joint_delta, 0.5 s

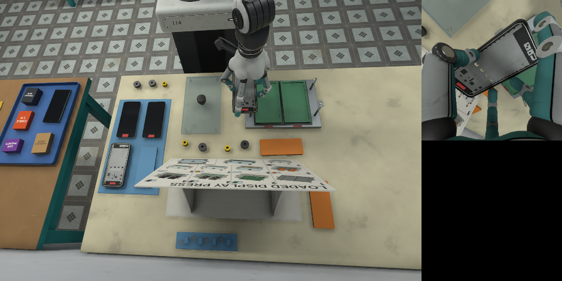R joints -30 8 143 0 28 -59, 338 161 162, 0 0 -100, 0 100 0, 66, tips 0 -42 146, 89 -29 145, 23 34 146, -23 34 146, -91 -29 145. Torso joints 780. Base. Camera 759 119 739, -39 -10 -92, -3 99 -10

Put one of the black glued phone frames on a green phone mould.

R351622456514420636485t500508498i500500500m498495499r502495499l500500500 B500500500
